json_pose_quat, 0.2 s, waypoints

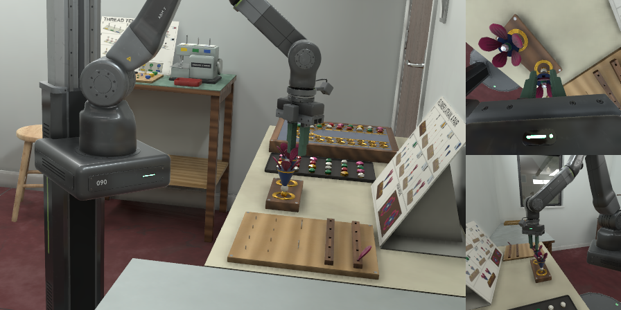R 419 325 124, 0 0 -100, 99 15 0, 23. Base. Camera 1569 -739 538, -77 58 -27, 59 81 6
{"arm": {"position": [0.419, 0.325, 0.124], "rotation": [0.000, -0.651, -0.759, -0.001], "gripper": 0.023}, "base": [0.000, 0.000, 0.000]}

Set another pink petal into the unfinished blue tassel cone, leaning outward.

{"arm": {"position": [0.419, 0.325, 0.119], "gripper": 0.018}}
